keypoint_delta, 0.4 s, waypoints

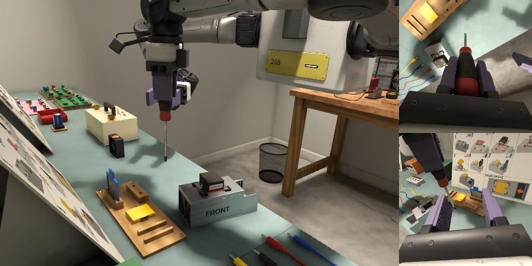R -96 168 727, -30 5 -95, -95 0 31, 52. L -71 127 612, -1 100 -1, 16 1 99, 29. Camera 368, 1 34 94, 100 -3 0

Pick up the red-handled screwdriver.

R495500507500500499500500499 L538493441493500471515500527
